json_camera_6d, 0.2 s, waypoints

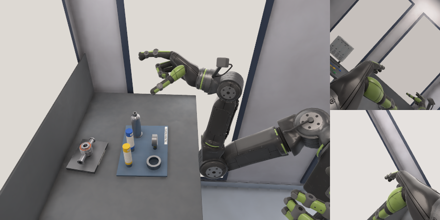R -44 -102 696, -95 30 -4, -29 -87 40, 96, tips 15 -12 123, 23 106 124, 6 106 125, -11 40 72, -21 38 69. L 235 117 394, -57 -52 64, 80 -18 57, 96, tips 15 12 123, 21 -106 124, 4 -106 125, -13 -107 122, -28 -104 102. Base. Camera 851, 0 -76 -65
{"right": {"position": [-0.044, -0.102, 0.696], "rotation": [-0.079, -0.391, -0.917, -0.289, -0.871, 0.397], "gripper": 0.096, "thumb": [0.015, -0.012, 0.123], "index": [0.023, 0.106, 0.124], "middle": [0.006, 0.106, 0.125], "ring": [-0.011, 0.040, 0.072], "little": [-0.021, 0.038, 0.069]}, "left": {"position": [0.235, 0.117, 0.394], "rotation": [0.174, -0.836, -0.520, 0.803, -0.185, 0.566], "gripper": 0.096, "thumb": [0.015, 0.012, 0.123], "index": [0.021, -0.106, 0.124], "middle": [0.004, -0.106, 0.125], "ring": [-0.013, -0.107, 0.122], "little": [-0.028, -0.104, 0.102]}, "base": [0.000, 0.000, 0.000]}

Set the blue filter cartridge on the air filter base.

{"right": {"position": [-0.044, -0.101, 0.696], "rotation": [-0.079, -0.390, -0.917, -0.289, -0.872, 0.396], "gripper": 0.096, "thumb": [0.015, -0.012, 0.123], "index": [0.023, 0.106, 0.124], "middle": [0.005, 0.106, 0.125], "ring": [-0.010, 0.040, 0.067], "little": [-0.021, 0.038, 0.061]}, "left": {"position": [0.235, 0.117, 0.394], "rotation": [0.174, -0.836, -0.520, 0.803, -0.185, 0.566], "gripper": 0.096, "thumb": [0.015, 0.012, 0.123], "index": [0.021, -0.106, 0.124], "middle": [0.004, -0.106, 0.125], "ring": [-0.013, -0.107, 0.122], "little": [-0.028, -0.104, 0.102]}, "base": [0.000, 0.000, 0.000]}
